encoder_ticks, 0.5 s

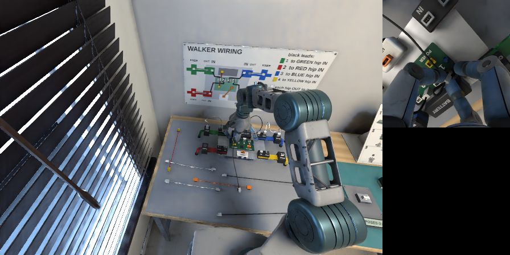R joints 38 -60 46 82 0 51 19, 620 65 92, 1 0 -100, 100 4 1, 2, tips 0 -12 155, 30 0 157, 0 9 156, -102 0 153. Torso joints 577. Base. Camera 14 177 805, 65 13 -75, 19 -98 0
2486,1367,2577,2979,2048,2631,2268,2,0,-12,155,30,0,157,0,9,156,-102,0,153,577,0,0,2048

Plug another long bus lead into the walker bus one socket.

2476,1373,2603,2971,2046,2617,2269,0,0,6,144,30,0,157,0,-23,132,-102,0,153,576,0,0,2048
